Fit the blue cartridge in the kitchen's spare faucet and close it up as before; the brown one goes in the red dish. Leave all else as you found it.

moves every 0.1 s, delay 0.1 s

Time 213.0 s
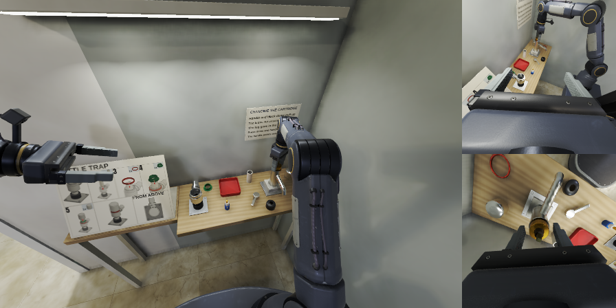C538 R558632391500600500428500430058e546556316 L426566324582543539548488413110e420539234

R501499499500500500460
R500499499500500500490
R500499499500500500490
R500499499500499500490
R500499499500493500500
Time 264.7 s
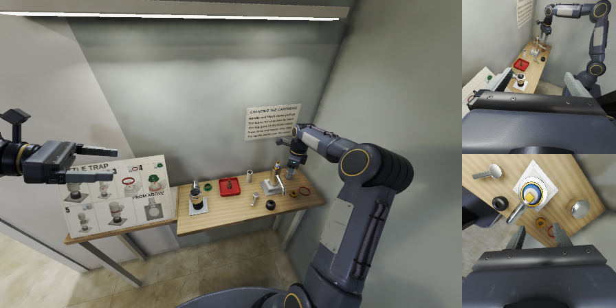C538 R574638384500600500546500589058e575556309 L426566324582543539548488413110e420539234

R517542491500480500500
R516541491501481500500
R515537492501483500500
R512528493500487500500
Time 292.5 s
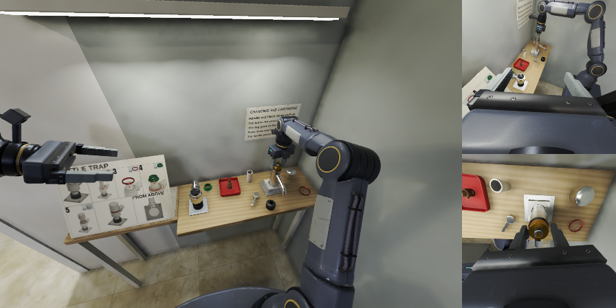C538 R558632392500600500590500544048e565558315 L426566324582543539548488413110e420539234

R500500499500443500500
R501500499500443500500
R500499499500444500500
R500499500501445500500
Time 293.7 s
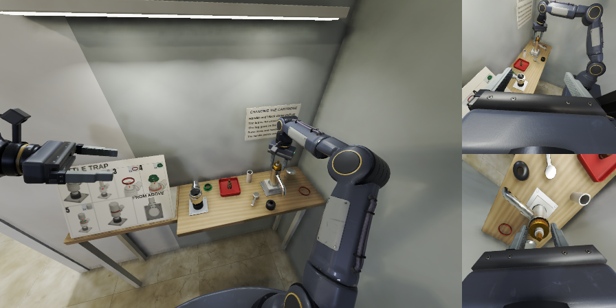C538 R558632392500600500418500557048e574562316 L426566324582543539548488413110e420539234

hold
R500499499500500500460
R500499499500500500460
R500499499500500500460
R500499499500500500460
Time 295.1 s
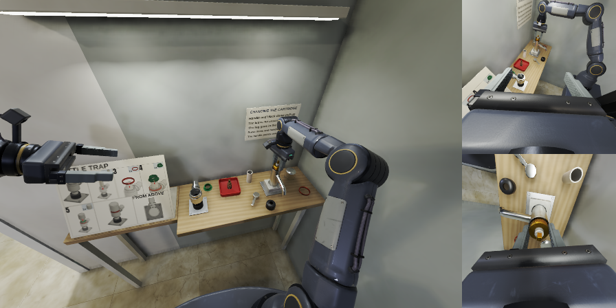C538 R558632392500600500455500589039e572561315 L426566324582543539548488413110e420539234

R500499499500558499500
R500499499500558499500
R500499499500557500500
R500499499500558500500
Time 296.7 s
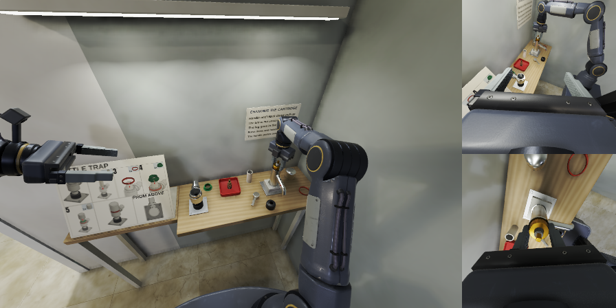C538 R558632392500600500557500418039e558556315 L426566324582543539548488413110e420539234

R501499499500519500500
R501499499500519500500
R501499499500519500500
R501499499500519500500
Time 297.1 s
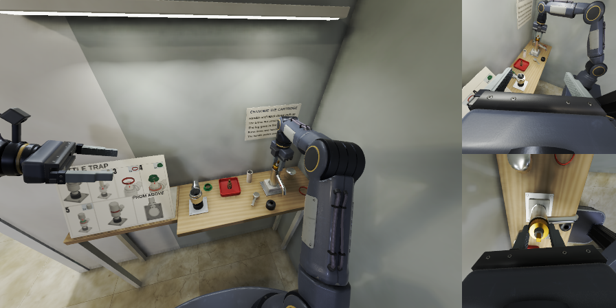C538 R558632391500600500535500406039e557556315 L426566324582543539548488413110e420539234

R501499499500519500500
R501499499500519500500
R501499499500520500500
R501499499500520500500
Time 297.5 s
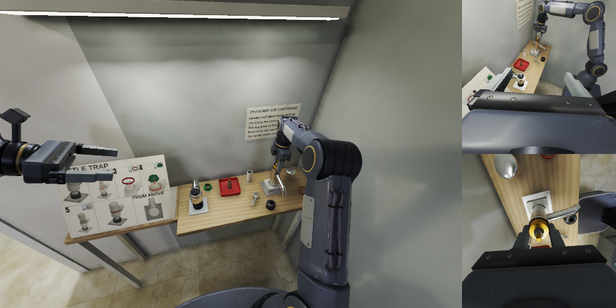C538 R558632392499600500506500400039e555556315 L426566324582543539548488413110e420539234

R500499499500520500500
R499499499500519500500
R500499499500499500500
hold
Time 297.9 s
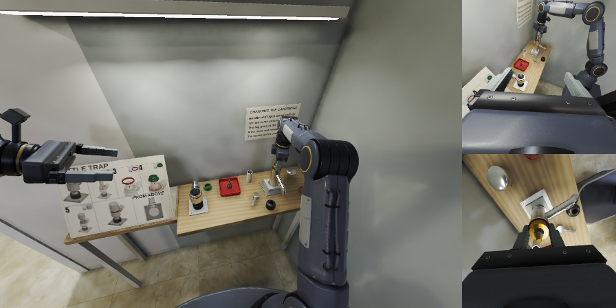C538 R558632391499600500480500402039e553556315 L426566324582543539548488413110e420539234

hold
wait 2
R500499499500499500528
hold
hold
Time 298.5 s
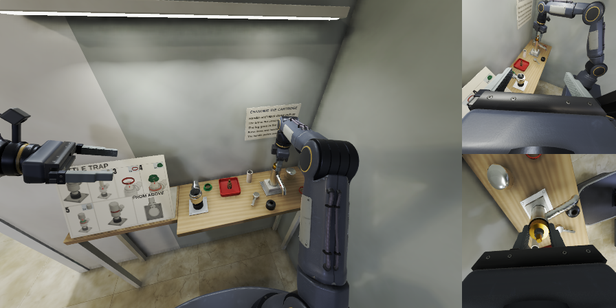C538 R558632391500600500485500401038e554556315 L426566324582543539548488413110e420539234

hold
hold
hold
hold
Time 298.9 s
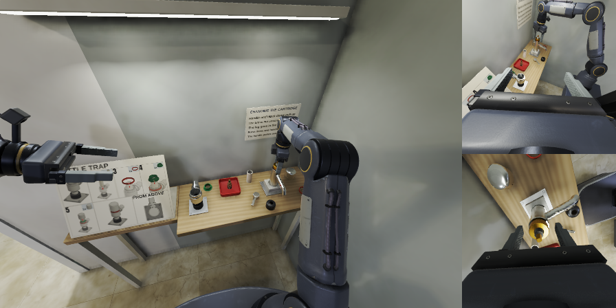C538 R558632392500600500486500401066e554556315 L426566324582543539548488413110e420539234

R501492499
R501480499
R500466496500498499500
R498457492500497498500
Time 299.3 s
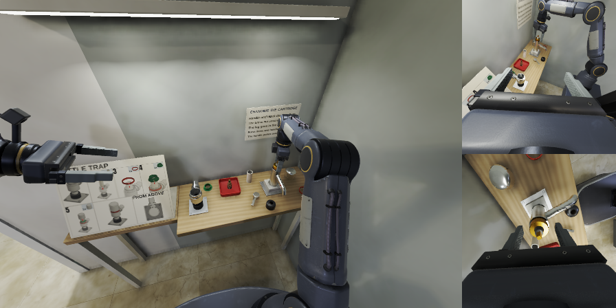C538 R558630391500600500486500401066e554555314 L426566324582543539548488413110e420539234

R495463482500492496500
R493479471500487494500
R492499467501484492500
R493511471502483491500
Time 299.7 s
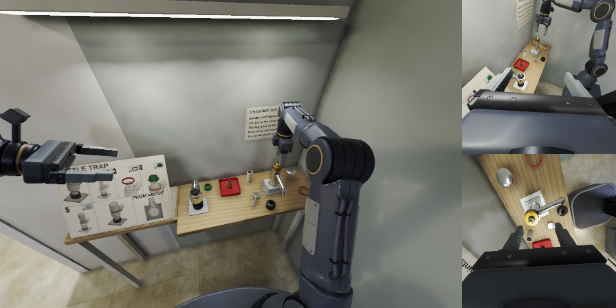C538 R557616387504600500494500400066e553549307 L426566324582543539548488413110e420539234

R495521477502483491500
R496527480502483491500
R497530482503483491500
R497531483503483491500
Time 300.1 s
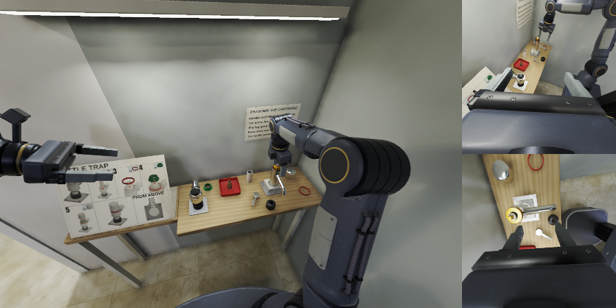C538 R554623375517598506521502402066e554543297 L426566324582543539548488413110e420539234

R497533485503483492500
R497533486504484492500
R497534487504484492500
R497535488504483492500
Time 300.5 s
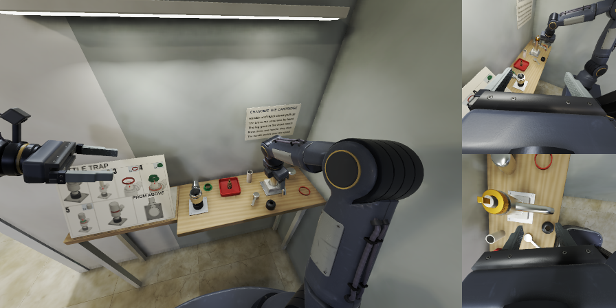C538 R553637369527595516545503411066e553542293 L426566324582543539548488413110e420539234

R497536488504483492500
R497534488504484492500
R497528490503487493500
R497522492502490495500
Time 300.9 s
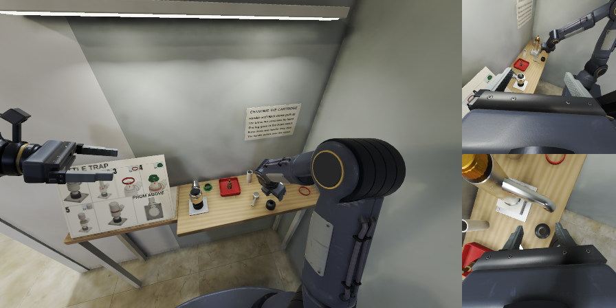C538 R551651364532590529565501424066e547542295 L426566324582543539548488413110e420539234

R499512495501495498500
hold
hold
R500499499500500500500
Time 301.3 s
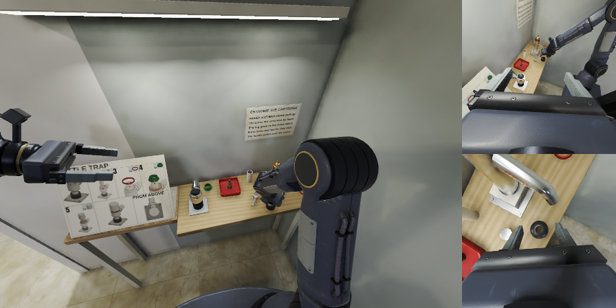C538 R551658362533588533572499430066e542543297 L426566324582542539548488413110e420539234

hold
hold
R501500500
hold
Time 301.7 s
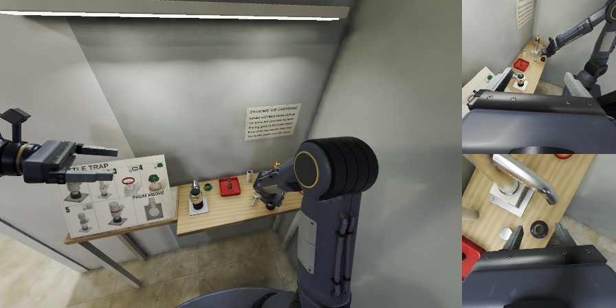C538 R550658362534588533572499430066e542543297 L426566324582542539548488413110e420539234

hold
hold
R501508499501502500500
R501517500501505500500
R501522500500506500500
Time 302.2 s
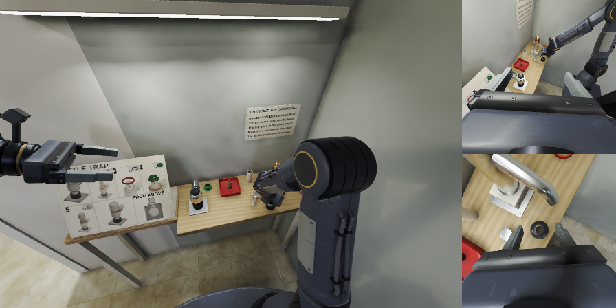C538 R551658362534588533571499430066e541544298 L426566324582542539548488413110e420539234

R501520500500506500500
R502516499
R501511499
hold
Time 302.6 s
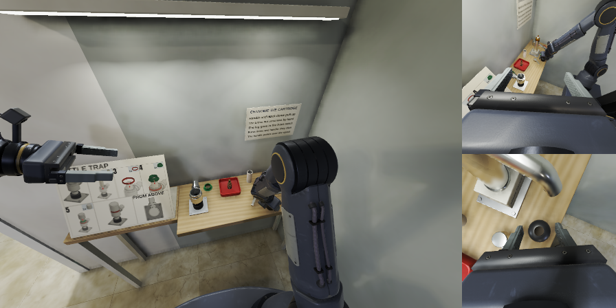C538 R551667362536588531565499424066e533549304 L426566324582543539548488413110e420539234

hold
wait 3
R501500499500500500460
R501500499500500500460
R501500499500500500460
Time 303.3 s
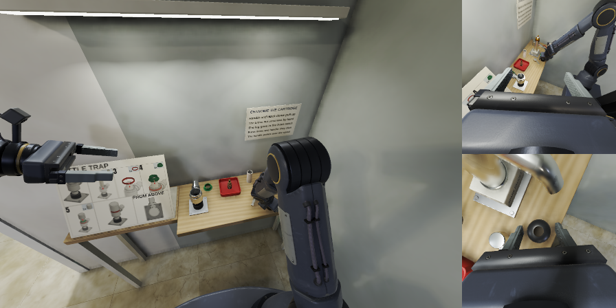C538 R551669362536588531565499424066e532549305 L426566324582542539548488413110e420539234

hold
R500499500501500500460
R500499500501500500460
R500499499500500500490
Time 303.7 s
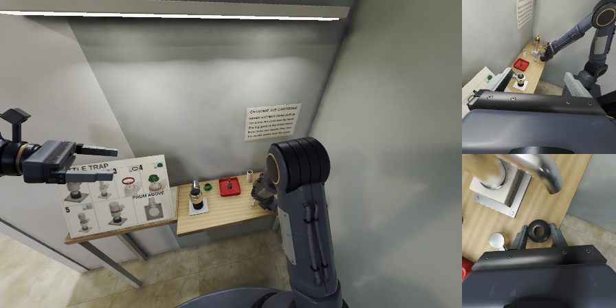C538 R551669362537588531565500424045e532549305 L426566324582542539548488413110e420539234

R500500499500500500490
R501494499500500500490
R501484499
R500471500500498501500
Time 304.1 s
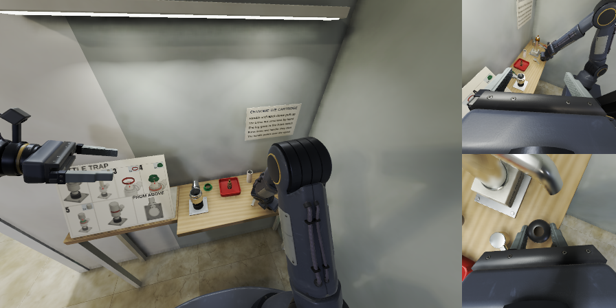C538 R551667362537588531565499424045e532549305 L426566324582542539548488413110e420539234

R500460500500494500500
R500452500500489500500
R499449501500485500500
R499447502500483500500
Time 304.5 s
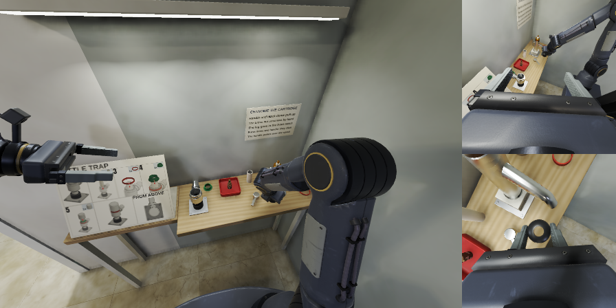C538 R551653363533588534572500430045e545542294 L426566324582542539548488413110e420539234

R499449502500482500500
R501453506500482500500
R503460511500482500500
R504466518500482499500
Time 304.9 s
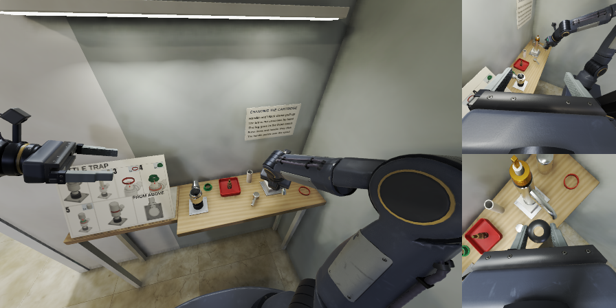C538 R550630365522588542588500453045e561538279 L426566324582542539548488413110e420539235

R506473523500482499500
R508479528500482500500
R509485533501482500500
R511490536501482500500
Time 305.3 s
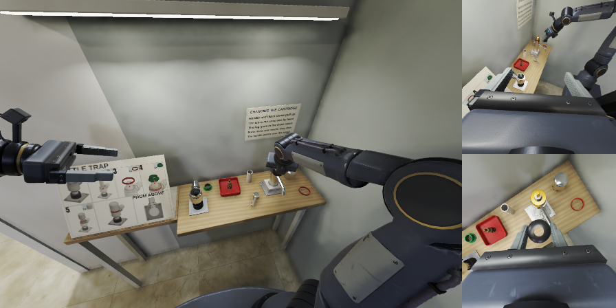C538 R553619375511588546597500477045e566538277 L426566324582542539548488413110e420539235

R511494539500482500500
R511497534500485500500
R509499527501489500500
R505500516501493500500
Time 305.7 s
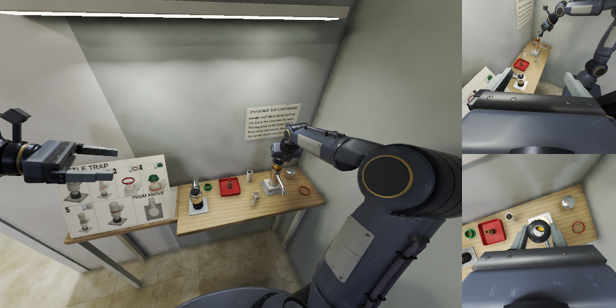C538 R556618389501588547600500498045e564541287 L426566324582543539548488413110e420539234

R502499506
hold
hold
R500500499
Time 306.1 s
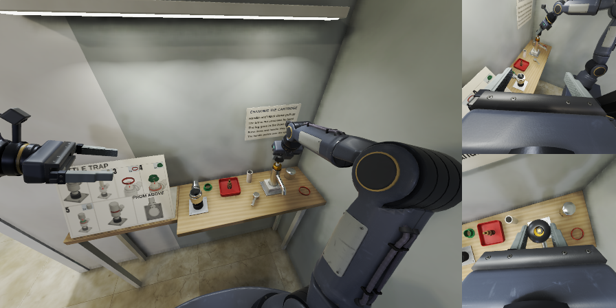C538 R558618393498588548600500504045e565542291 L426566324582543539548488413110e420539234

hold
hold
R500500499
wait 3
R500504499
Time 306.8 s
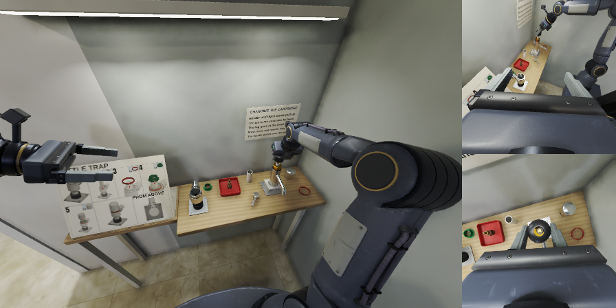C538 R558618393498588548600500504045e565542291 L426566324582543539548488413110e420539234

R500509499
R501515499500500499500
R501517499
R501515499
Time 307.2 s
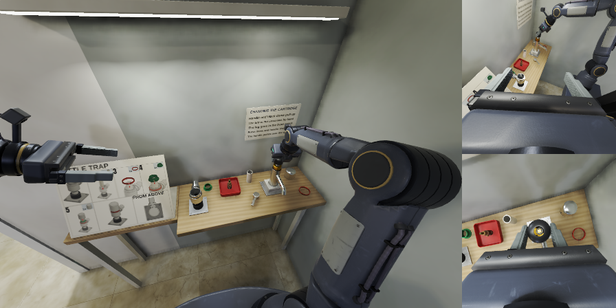C538 R557622393499588548600499504045e564543292 L426566324582543539548488413110e420539234

R500512499
R500509499
R500508499
R500505499
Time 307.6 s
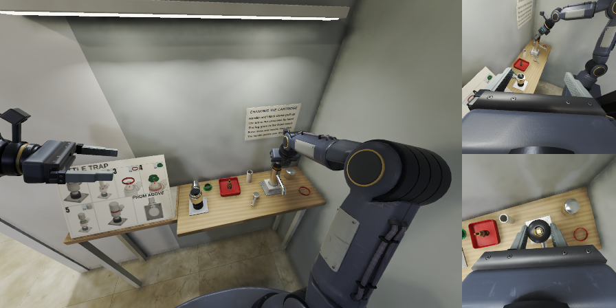C538 R558628393499588548600499504045e564543294 L426566324582543539548488413110e420539234

R500502499
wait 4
R501498499
hold
hold
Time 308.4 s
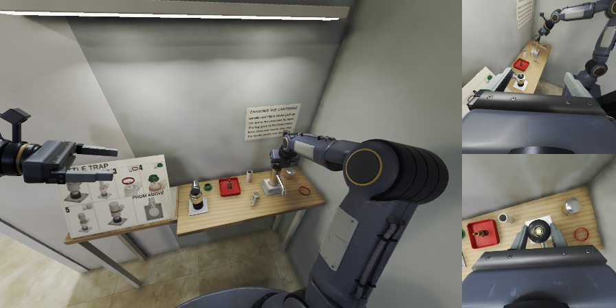C538 R558629393499588548600499504045e564544294 L426566324582543539548488413110e420539234

R500499499
hold
R500500499
R500504499
R500508499
R501511499
